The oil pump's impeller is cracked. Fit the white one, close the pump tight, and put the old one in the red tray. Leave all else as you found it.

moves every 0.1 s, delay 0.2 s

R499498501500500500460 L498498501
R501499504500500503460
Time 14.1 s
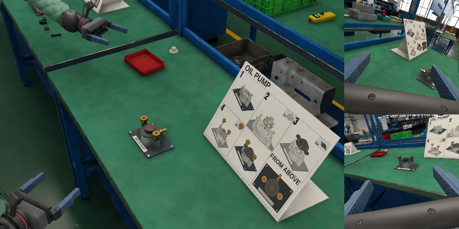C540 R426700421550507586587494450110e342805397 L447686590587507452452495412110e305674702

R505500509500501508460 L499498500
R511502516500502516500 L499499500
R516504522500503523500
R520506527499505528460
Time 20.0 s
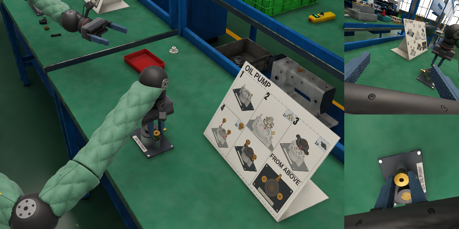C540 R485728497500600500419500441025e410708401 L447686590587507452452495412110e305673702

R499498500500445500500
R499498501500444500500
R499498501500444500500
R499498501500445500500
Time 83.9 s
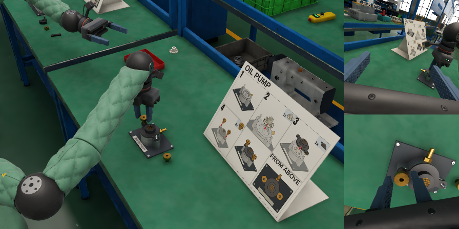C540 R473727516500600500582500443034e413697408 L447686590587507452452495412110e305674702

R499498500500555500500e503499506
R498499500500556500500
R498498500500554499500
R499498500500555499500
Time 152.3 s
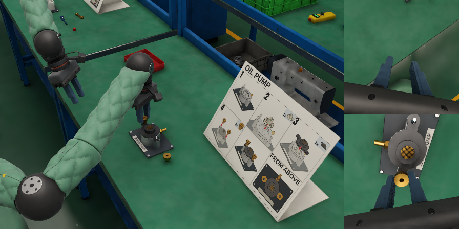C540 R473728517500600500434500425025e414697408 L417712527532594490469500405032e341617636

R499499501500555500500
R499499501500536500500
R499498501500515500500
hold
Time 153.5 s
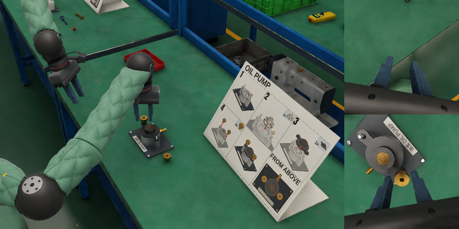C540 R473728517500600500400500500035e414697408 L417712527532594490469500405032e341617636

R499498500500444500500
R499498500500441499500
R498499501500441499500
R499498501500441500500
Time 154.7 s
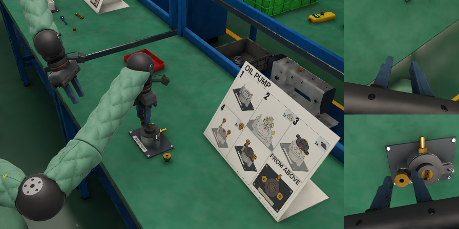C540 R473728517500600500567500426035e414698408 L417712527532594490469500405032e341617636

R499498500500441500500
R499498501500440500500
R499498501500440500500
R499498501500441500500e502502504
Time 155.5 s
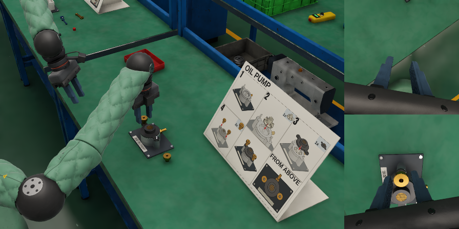C540 R473728517500600500567500574035e414698408 L417712527532594490469500405032e341617636

R499498501500441500500e502501504
R499498501500441500500 Le507509501
R499497501500440500500
R499499500500445500500
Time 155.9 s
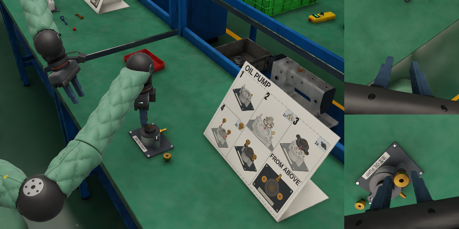C540 R473728517500600500490500599035e414698408 L417712527532594490469500405032e341617636

R499498500500464500500
hold
R498498501500497500500
R499498501500500500465
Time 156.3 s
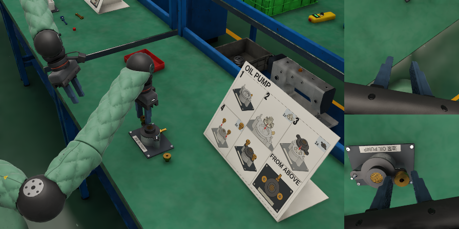C540 R473728516500600500433500574035e414699408 L417712527532594490469500405032e341618636

R499498501
hold
hold
R499498501500504500500
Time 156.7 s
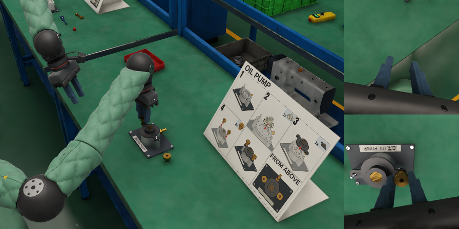C540 R473728517500600500433500574024e414699408 L417712527532594490469500405032e341618636

R499498501500522500500
R499498501500543499500e502500504
R499498501500553500500
R499498500500555500500
R499498501500555500500
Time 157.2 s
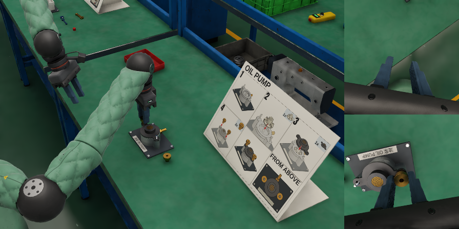C540 R473728517500600500458500591024e414699408 L417712527532594490469500405032e341618636

R499498501500557500500e502500504
R499498501499557500500
R499498501499556500500
R499498501500556500500
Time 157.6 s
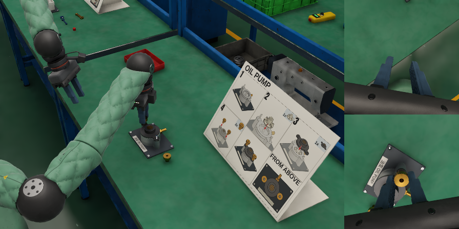C540 R473728516500600500535500594024e414698408 L417712527532594490469500405032e341618636

R499498501500556499500
R499498501500556499500e502499504 Le505506499
R499498501500556500500
R499498501500557500500
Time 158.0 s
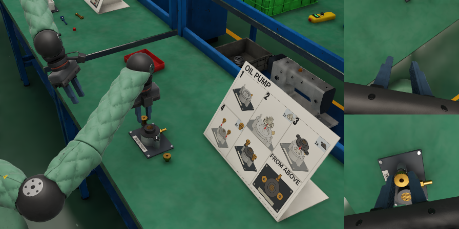C540 R473728516500600500591500540024e414698408 L417712527532594490469500405032e341617636

R499498501500556500500
R499498501500555500500
R499498501500556500500e502500504
R499498501500558500500
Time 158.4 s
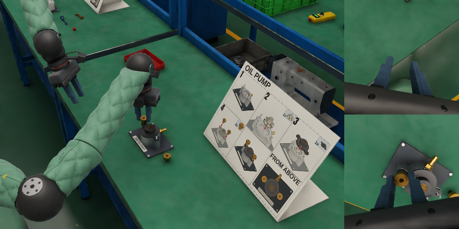C540 R473728516500600500593500463024e414698408 L417712527532594490469500405032e341617636

R499498501500557500500
R499498501500556500500
R499498501500556500500
R499498501500556500500e502499504
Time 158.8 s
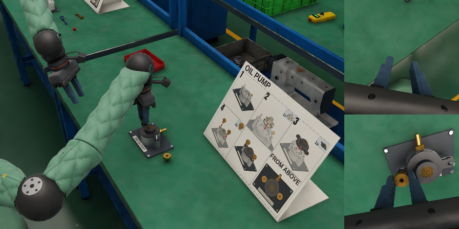C540 R473728517500600500538500407024e414697408 L417712527532594490469500405032e341617636

R498498501500557500500
R498498501500557500500
R498497501500559500500
R499497501500559500500
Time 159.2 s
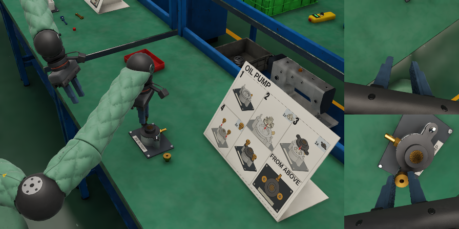C540 R473728516500600500462500407023e414697408 L417712527532594490469500405032e341617636

R499498501500555500500e502500504 Le505506499
R499498501500536500500
R499498500500514500500
hold
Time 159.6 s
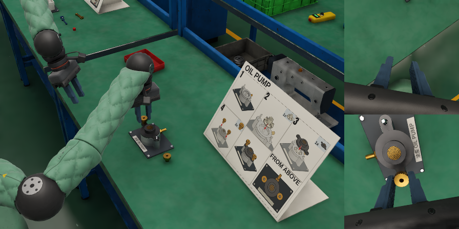C540 R473728517500600500407500462024e413697408 L417712527532594490469500405032e341617636

R499498500
R499498500500502500510
hold
hold
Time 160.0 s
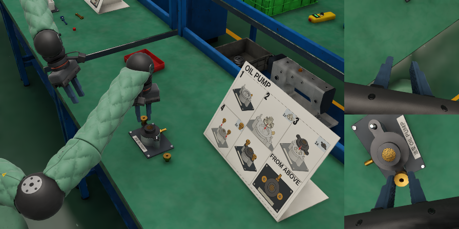C540 R473728517500600500404500473024e413696408 L417712527532594490469500405032e341617636

hold
R499496501
R499489501499498500500
R499482500499493500500
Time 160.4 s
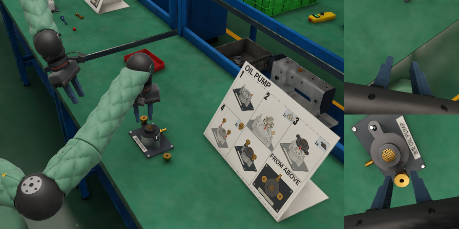C540 R473728516500600500403500474034e413696408 L417712527532594490469500405032e341617636

R501482496500477500500
R503486492500462500506
R505491489500451499500
R506494488500448499500
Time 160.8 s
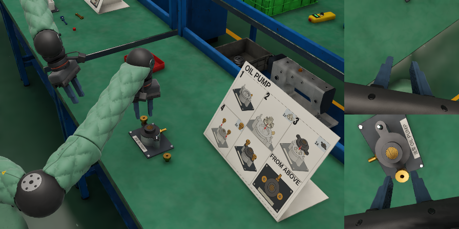C540 R474723516500600500408499462034e414694408 L417712527532594490469500405032e341617636

R507497487500447500500
R507497487500447500500e499502498
R506498487500447500500e499502498
R506498487500447500500e499502498
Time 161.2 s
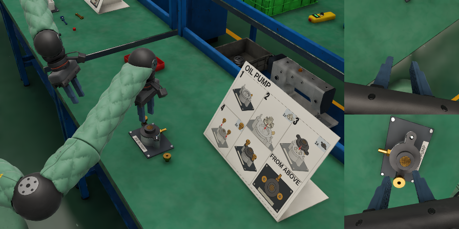C540 R477721511500600500455500410040e413695406 L417712527532594490469500405032e341617636

R506498487500447500500e499503498
R506498487500447500500e499502498
R506498487500448500500
R507498487500448500500
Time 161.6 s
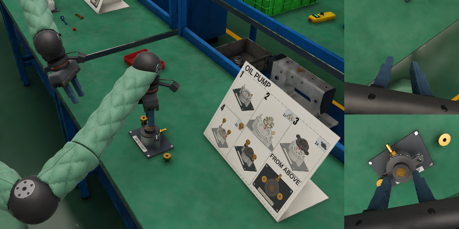C540 R480721505500600500529500404040e411695404 L417712527532594490469500405032e341617636

R506498487500447499500
R506498487500446499500
R506498487500446500500
R507498487500446500500
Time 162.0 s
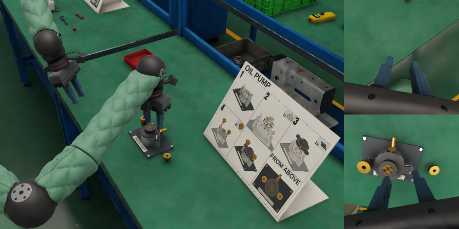C540 R483721500500600500586500449040e410695401 L417712527532594490469500405032e341617636

R507498487500448500500e500500500
R507498487500447500500
R506498487500447500500
R506498487500446500500
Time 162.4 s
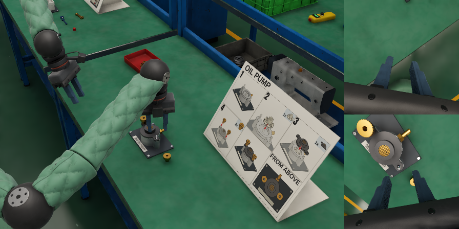C540 R486721494500600500598500522040e409696399 L417712527532594490469500405032e341617636

R506499487500447499500
R506500487500446499500
R506503487499448500500e499502499
R506507487499447500500e500502500
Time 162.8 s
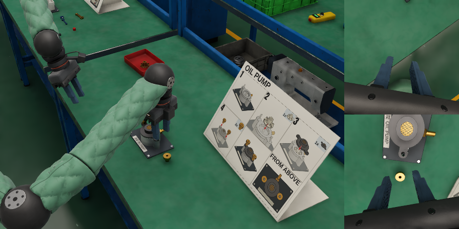C540 R489721489500600500556500583040e407696397 L417712527532594490469500405032e341618636

R505515489500451500500
R504523491500457500500
R503523495500470500500
R501519498500481500500
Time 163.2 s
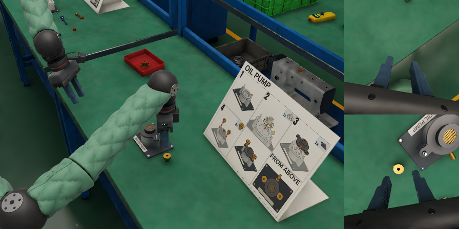C540 R492725483500600500486500599040e406697395 L417712527532594490469500405032e341618636

R499510500
hold
R499498500500500499500
R499497500
